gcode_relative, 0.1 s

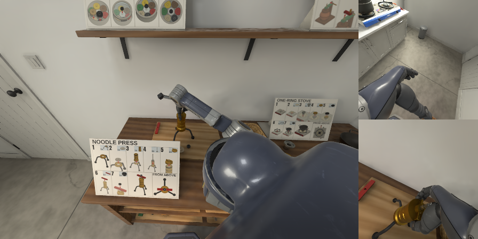R 492 -505 222, 0 -1 -100, 48 -88 1, 54, tips 11 12 124, 24 81 125, 7 81 125, -10 43 56, -22 42 51. L 366 458 433, 61 -37 -70, -10 -91 40, 96, tips 15 12 123, 21 -106 124, 4 -106 125, -13 -107 122, -28 -104 102. Base. Head -47 40. Camera 90 -61 688, 52 -56 -64, -73 -69 0

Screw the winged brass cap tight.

T1 G91 G1 X0.0 Y0.0 Z0.0 A0.0 B0.0 C0.0 S39.2
